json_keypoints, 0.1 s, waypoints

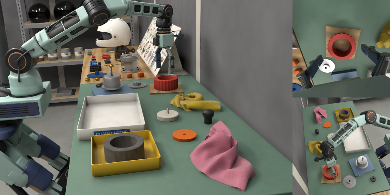R 647 158 93, -1 0 -100, 24 -97 0, 138. Base. Camera 378 -1388 480, 11 94 -31, 99 -12 -4
{"arm": {"points": [647.5, 158.6, 212.6, 627.7, 234.7, 92.4, 665.7, 81.6, 92.8]}, "base": [0.0, 0.0, 0.000]}

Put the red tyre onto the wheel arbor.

{"arm": {"points": [648.5, 157.0, 208.1, 629.5, 234.1, 88.4, 666.7, 80.7, 87.8]}, "base": [0.3, 0.1, 0.000]}
